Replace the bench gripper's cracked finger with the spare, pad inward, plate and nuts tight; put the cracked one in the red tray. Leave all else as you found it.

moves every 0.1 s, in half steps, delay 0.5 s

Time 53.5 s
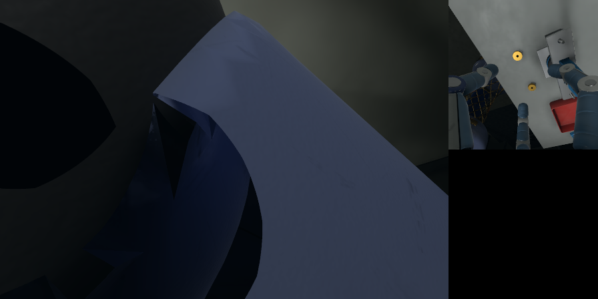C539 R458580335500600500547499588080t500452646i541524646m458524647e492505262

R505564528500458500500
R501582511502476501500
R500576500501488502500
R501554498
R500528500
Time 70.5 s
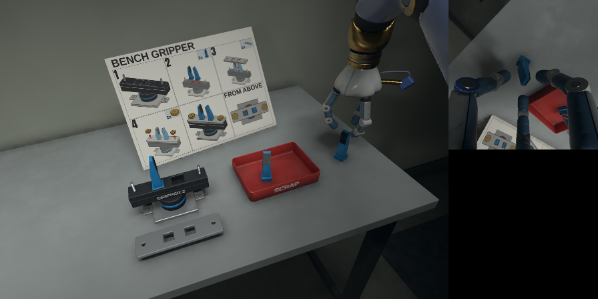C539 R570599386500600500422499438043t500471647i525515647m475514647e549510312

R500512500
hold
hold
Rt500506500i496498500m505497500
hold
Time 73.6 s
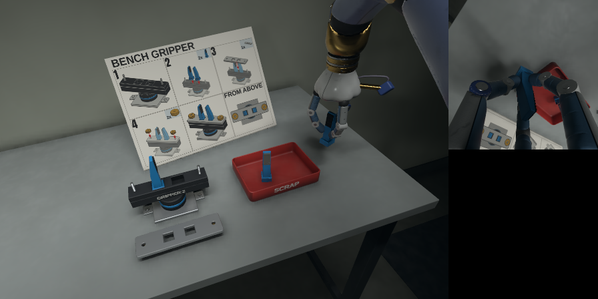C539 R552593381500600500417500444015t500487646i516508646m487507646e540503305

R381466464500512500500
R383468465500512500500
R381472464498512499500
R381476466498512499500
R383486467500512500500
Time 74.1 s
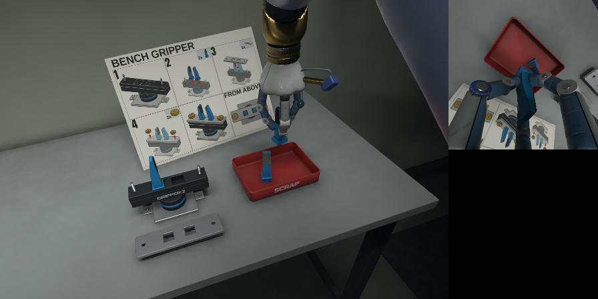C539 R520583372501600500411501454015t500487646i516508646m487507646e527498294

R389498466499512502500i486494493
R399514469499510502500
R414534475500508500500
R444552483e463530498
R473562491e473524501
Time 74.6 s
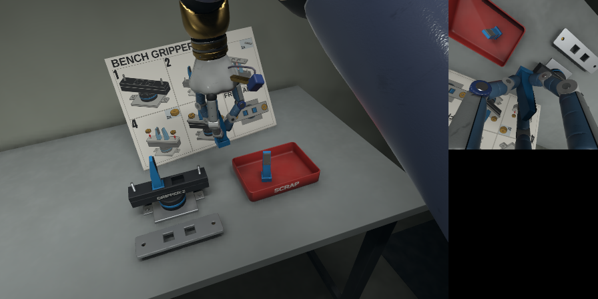C539 R489577364502600500406502465015t500487646i516508646m487507646e515499288

R490554497499500502500
R498538499
R500518500
hold
R500500500
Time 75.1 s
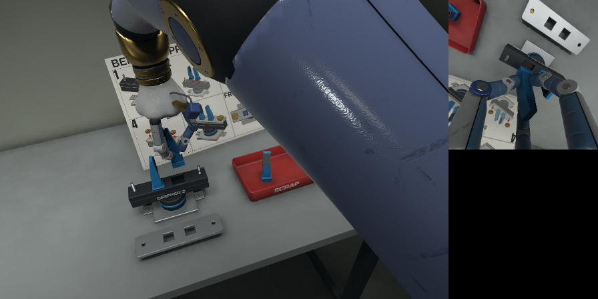C539 R470586358502600499405502470015t500487646i515509646m487507646e505507288

hold
hold
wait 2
R497498497500502500500
R495502497
R497506497
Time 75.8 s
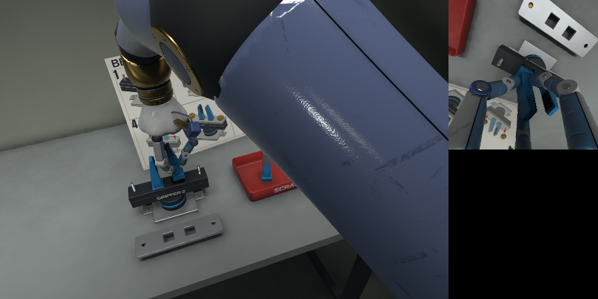C539 R470592358502600499405501470015t500487646i515509646m487507646e504508288

R500510500
R500510500
R500510500
R500510500
R500510500
R500512500t500508496i486494492m515495492
R500512500
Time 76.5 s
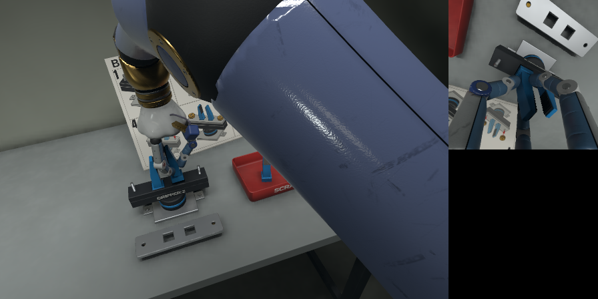C539 R469593358502600499404501471015t500487646i515509646m487507646e504509288

R500510500
R501508498
hold
R500500500
hold
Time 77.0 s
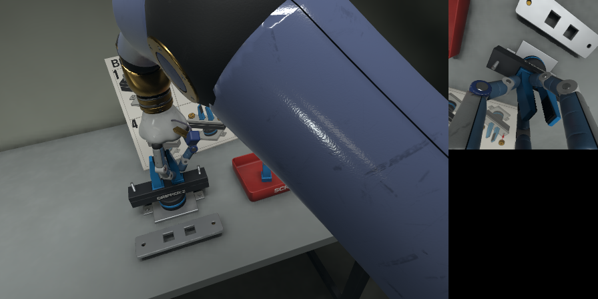C539 R469596358502600499404501471015t500487646i515509646m487508646e503510289

hold
hold
hold
hold
Rt500507497i487494494m513495494
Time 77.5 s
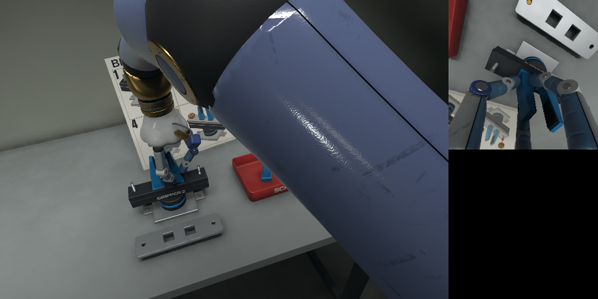C539 R469597358502600499404501471015t500487646i516509645m487508646e503510289

Rt500503499i494497498m506498498
Rt500499500i501500500m500501500
Ri501501500m499501500
Rt500498500i501501500m499501500
Rt500498500i501501500m498501500
Rt500496500i503502500m497502500
Rt500491500i507505500m492505500
Rt500491500m494504500
Ri504502500
Ri500500501
hold
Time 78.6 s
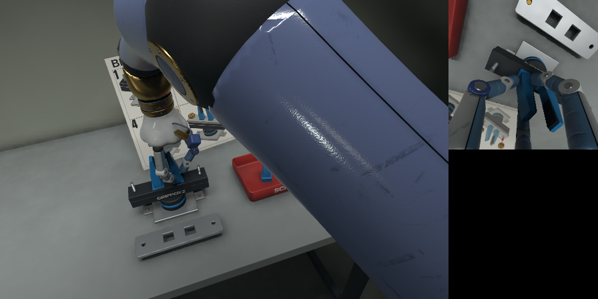C539 R469597358502600499404501471020t500484646i518510646m484509647e503510289

hold
R501484498
R501464498
R500438500
R500422500500502500500t500497501i502501500m497501500
R500424492500510500500t500491501i507504500m492504500
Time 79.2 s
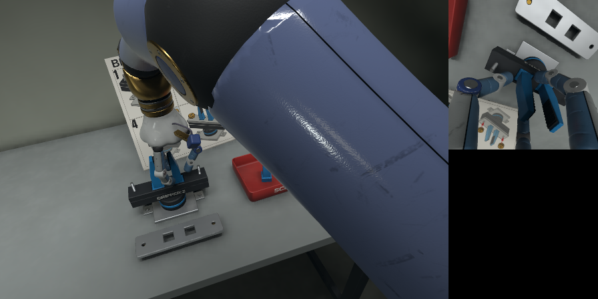C539 R469597358502600499404501471036t500475646i523513647m478513647e503510289

R501438482500522500500t500486500i512507500m488507500
R503462459500548500500t500483500i515509500m485509500
R506486439500574500500t500484500i515508500m486508500
R505504427500590500500m490506500e495464432
R504516429500594500500e491472433
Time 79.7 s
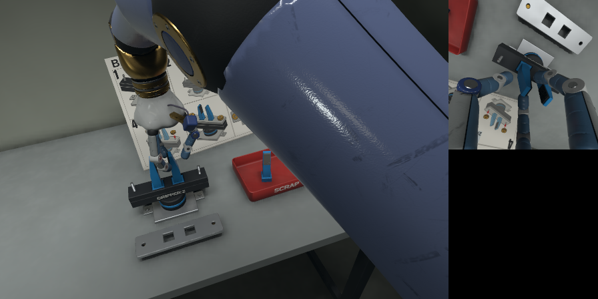C539 R469584357501600500404501473038t500473647i523513647m477513647e506505287

R504534439500594500500
R504552453500594500500
R502566469500594500500
R500574485500590500500
R501576496500568500500
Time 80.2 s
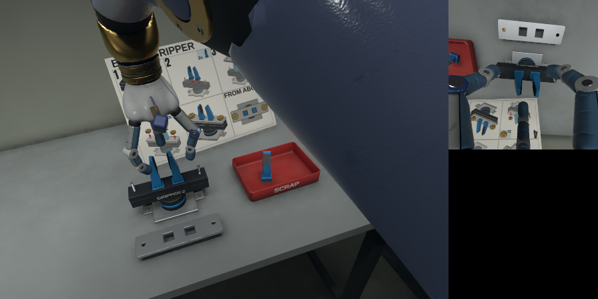C539 R470578344500600500405500531079t500452647i541523647m459524647e506496272

R502576499500542500500e468534504
R502560501502518501500e476528504
R500544500e484518504
R500522500
hold
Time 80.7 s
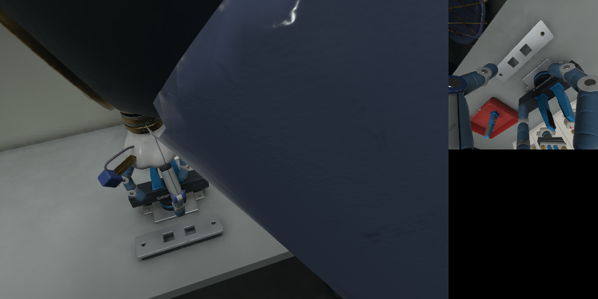C539 R470594335500600500459500591082t500451647i542524647m458524647e499500267

R501500498
hold
hold
hold
R500512500
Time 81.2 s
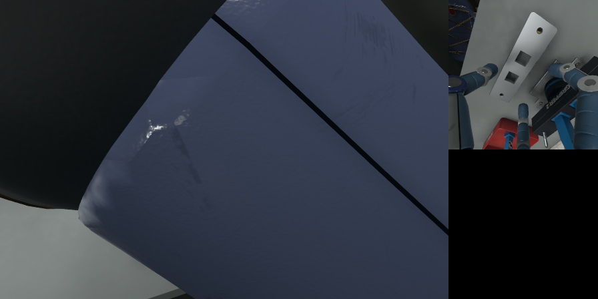C539 R470606335500600501471499596082t500451647i542524647m458525647e496504268

R498524499
R498536499
R501542498
R500536500
R500524500
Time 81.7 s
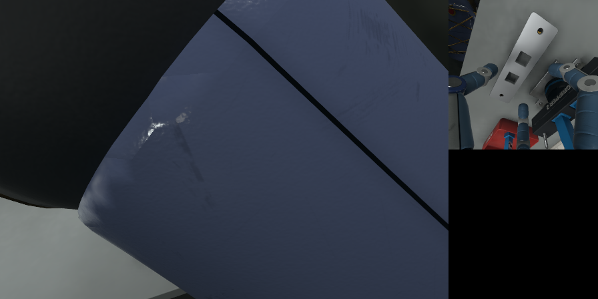C539 R470607334500600501470499595082t500451647i542524647m458525647e495504268

R500510500
hold
R500500500
Rt500503500i497499500m502499500
Rt500508500i493496500m507496500
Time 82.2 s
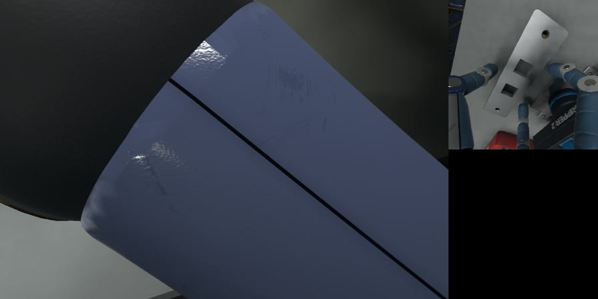C539 R470616334500600501470500595082t500451647i542524647m458525647e493508270

Rt500512500i489494500m510494500
Rt500512500i489494500m510494500
Rt500499500i489494500m511494500
Rt500504499i497498499m503497499
Rt500511497i493494497m508493497
Rt500519495i489491495m511491495
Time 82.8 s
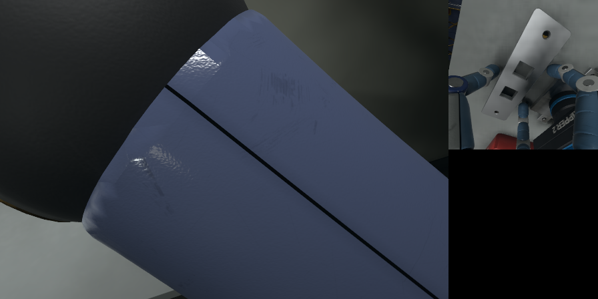C539 R470617334500600501470499595070t500457647i537521647m463522647e493508270

R500498500t500518495i488489495m512490495
R500496500t500520494i487487494m512488495
R500492500t500519495i490486495m509488496
R500488500i492486496m508487497
R500486500m507487496
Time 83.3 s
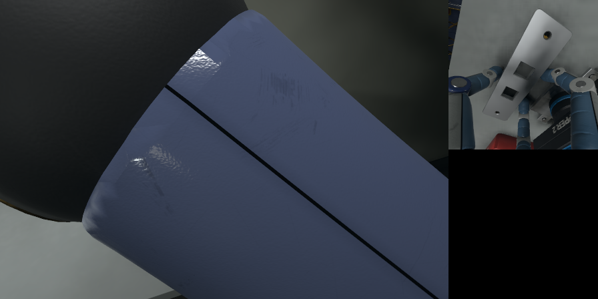C539 R470617334500600501470499595057t500460647i529519646m471519646e493508270

R500490500
Rt500519495i493485496m506486496
R500498500
Ri494485496m505486497
R500496500
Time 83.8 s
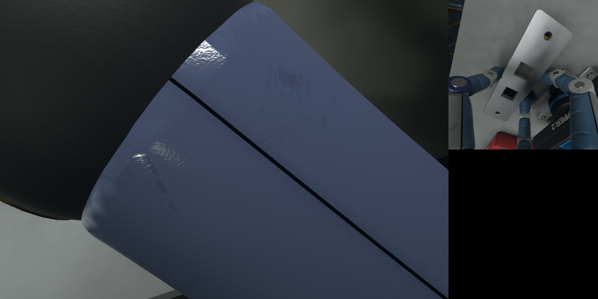C539 R470615334500600501470499595053t500460647i526518645m474518645e493507270

R500482500
R500462500i496485497m504486497
R502434499
R500412500
R500400500e524468479
R500398500498500499500m503486497e524470481
R499400504e523474490
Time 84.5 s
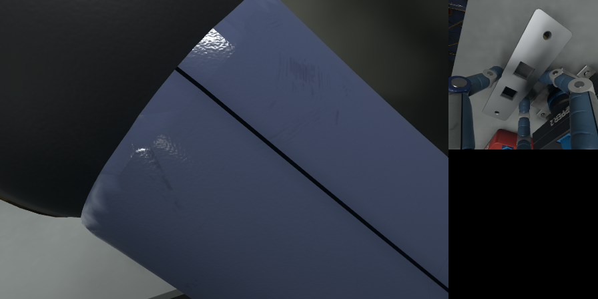C539 R469612334500600501470499595053t500459647i526517645m474517645e495505269

R496410514e516484500
R488434536
R481460563i487491494m513492495
R475484585
R474496590
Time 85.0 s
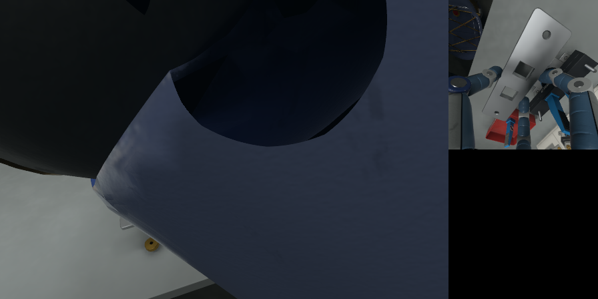C539 R470588334500600501470499595054t500458647i527517646m473517645e502497264

R478508575i492490496m509488495
R483518556i494488496m506488496
R490528530
R497532512i494488497m504488497
R502520501
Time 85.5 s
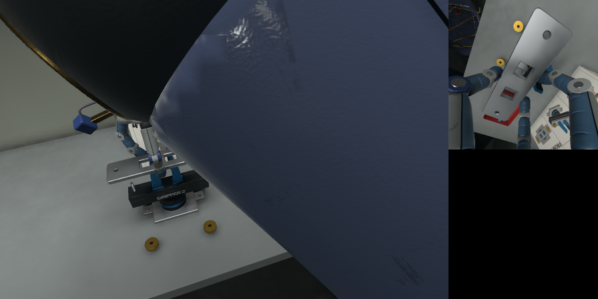C539 R465575349501600500470500596049t500460647i522518644m478518645e499506278

R500508500
R500500500i495487497m504487497
Ri492490496m507490496
hold
R501498498
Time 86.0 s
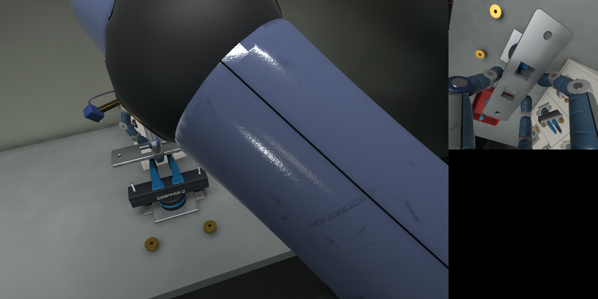C539 R462581359500600500470500595049t500460647i522518644m478518644e498513286

R501500496500502500500
R501510498
R501522498
R500530500
R500532500
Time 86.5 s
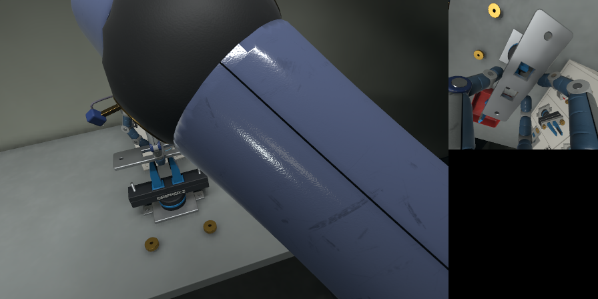C539 R463582359500600500470500595048t500460647i521518644m478518644e498513285

R500532500
R500530500
R501528498e490512497
R502526499
R500516500
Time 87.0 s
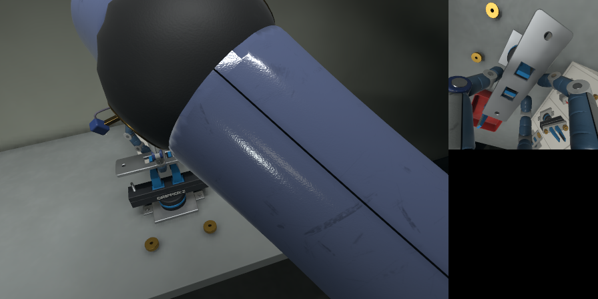C539 R463588359500600500471500596048t500460647i521518644m478518644e497514285

hold
hold
hold
hold
R501498498500498500500
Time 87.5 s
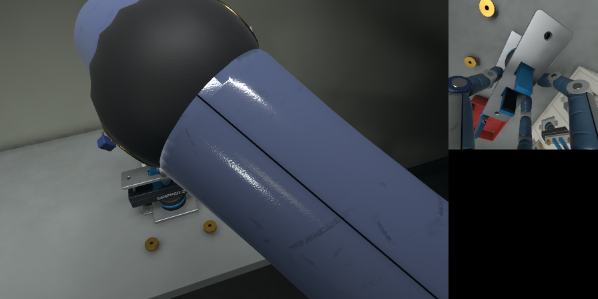C539 R463595359500600500471500596048t500460647i521518644m478518644e495517285

R501500498
R500506500
R502510501i493488496
R502510501
R500510500
R500510500
R500510500
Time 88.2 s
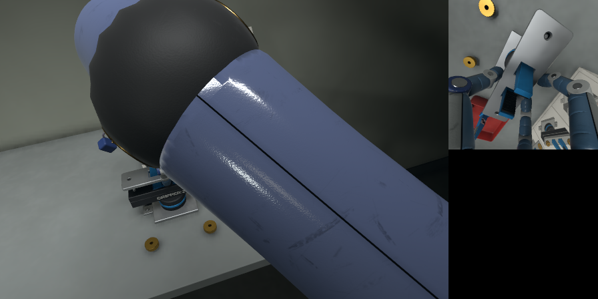C539 R462595358500600500470500595048t500460647i521518644m478518644e495517285

R501510498
R501510498
R500510500
R500510500
R500510500
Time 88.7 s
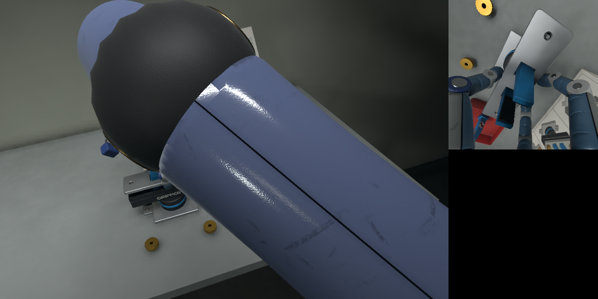C539 R463599359500600500470500595048t500460647i521518644m479518644e494518285

R500508500
hold
R500498500
hold
hold
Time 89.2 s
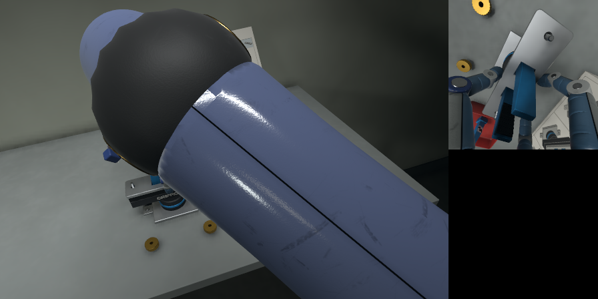C539 R463602359500600500470500596048t500460647i521518644m479518644e494519286

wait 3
Rt500518496i493490496m507491497
R501500498t500509499i497494499m503495499
Rt500499500i500500501m499500500
Ri501500500m499500500
Rt500498500i502500500m498500500
R502500501t500498500i502500500m498500500
Rt500497500i503501500m497501500
Rt500492500i515505501m485505501
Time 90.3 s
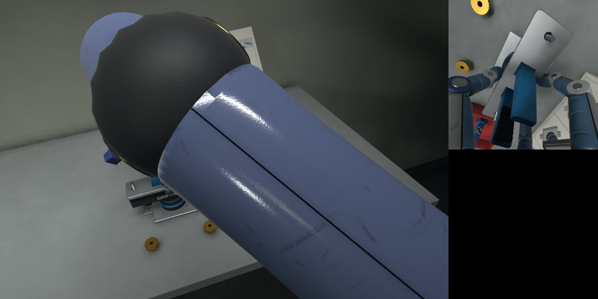C539 R463602358500600500470500595050t500459647i522519645m478519644e494519286

Rt500494500i519506501m483505502
Rt500498499i514503501m487503501
R500500500t500502500i507500501m494500501
hold
Rt500502500i500499500
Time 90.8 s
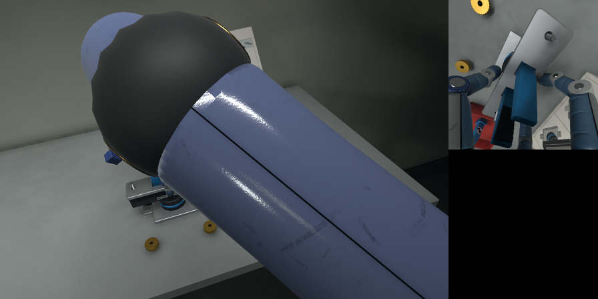C539 R463602358500600500470500595059t500455647i526521645m474521645e494519286

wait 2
R500496500
R500482500
R500462500
R500434500
R500410500500502500500t500503500i498498500m502498500
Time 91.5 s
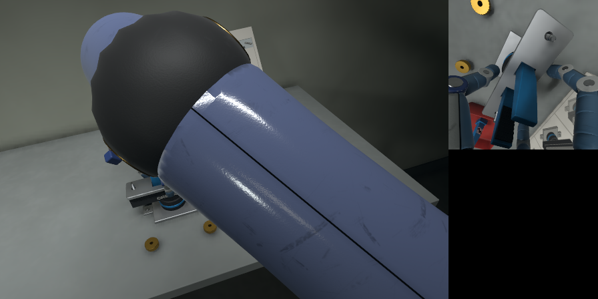C539 R463602358500600500470500595076t500454647i539523646m461523647e494519286

R500402494500510500500t500508500i493496500m507496500
R498408485500522500500t500512500i490494500m510494500
R493436465498530499500t500512500i490494500m510494500
R491468442498536499500t500511500i490494500m510494500
R485496415500546500500t500504499i495497499m505497499e486464420
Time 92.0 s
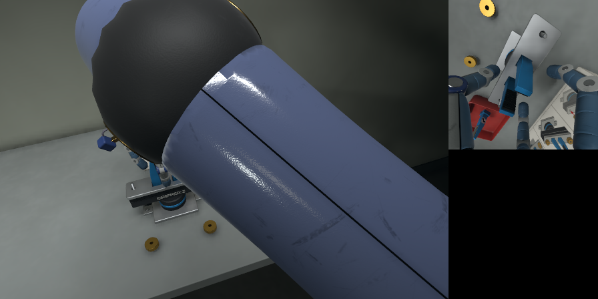C539 R463589358500600501471499596075t500454647i539523646m461523647e497514285

R482514396500556500500t500502500i499499500m501499500
R483536400499556498500t500501500i499500500m501500500
R487558418499554498500t500506499i493496498m507496498
R489582447500554500500t500502500i499499500m502499500
R494600469500556500500t500503499i497498499m504498499
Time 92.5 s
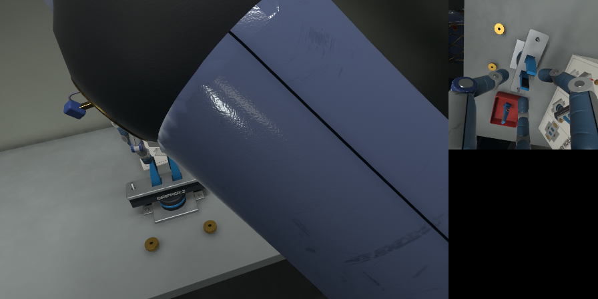C539 R460576346499600501500499600045t500470647i527515646m473515647e497505273

R499606487498554499500t500499501i501501501m498501501
R501602496500548500500e463550500
R502576501502528501500e471540501
R500550500
R502524501
